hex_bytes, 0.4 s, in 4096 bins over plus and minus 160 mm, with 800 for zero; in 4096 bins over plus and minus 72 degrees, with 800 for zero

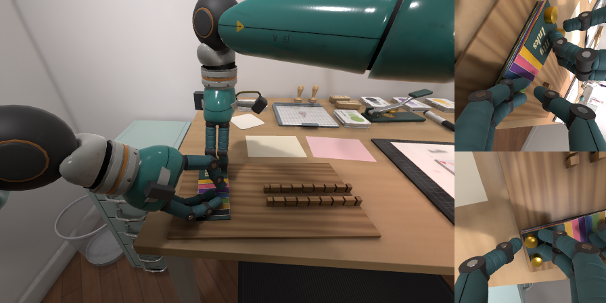R -13 239 331, 0 100 0, -15 0 -99, 21, tips 0 -20 145, 12 19 147, -12 18 146. L -22 243 229, 65 65 40, 49 -76 43, 8, tips 0 13 145, 12 -12 147, -12 -12 147. Base. Head -1 35. Camera 285, 0 57 82, 100 0 0

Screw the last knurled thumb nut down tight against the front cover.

7E780E7E5805803253D5C800800800800800800800800800800800800800800800EA880080080080080C7FA800800800800800800800800
